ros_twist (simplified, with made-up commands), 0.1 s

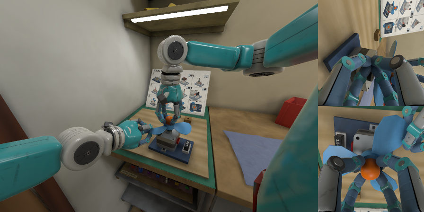R 353 -315 1035, 0 -1 -100, 96 -29 0, 26, tips 0 -21 124, 20 0 124, 0 19 124, -20 0 124. L 399 -257 993, 15 -92 -36, 74 -14 65, 3, tips 0 8 122, 7 0 122, 0 -8 123, -7 0 122. Base. Head -44 24. Camera 143 -64 1231, 66 -63 -41, -69 -72 0

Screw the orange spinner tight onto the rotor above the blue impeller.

right_twist: {linear: {x: 0.000, y: 0.000, z: 0.000}, angular: {x: 0.00, y: 0.02, z: -0.19}}
right_gripper: {position: 0.009}
right_thumb: {thumb_x: 0.000, thumb_y: 0.053, thumb_z: -0.032}
right_index: {index_x: -0.063, index_y: 0.000, index_z: -0.039}
right_middle: {middle_x: 0.000, middle_y: -0.064, middle_z: -0.036}
right_ring: {ring_x: 0.068, ring_y: 0.000, ring_z: -0.043}
left_twist: {linear: {x: 0.000, y: 0.000, z: 0.000}, angular: {x: 0.00, y: 0.00, z: 0.00}}
left_gripper: {position: 0.000}
left_thumb: {thumb_x: 0.000, thumb_y: 0.000, thumb_z: 0.000}
left_index: {index_x: 0.000, index_y: 0.000, index_z: 0.000}
left_middle: {middle_x: 0.000, middle_y: 0.000, middle_z: 0.000}
left_ring: {ring_x: 0.000, ring_y: 0.000, ring_z: 0.000}
cmd_vel: {linear: {x: 0.000, y: 0.000}, angular: {z: 0.00}}
head: {pan: 0.00, tilt: 0.00}
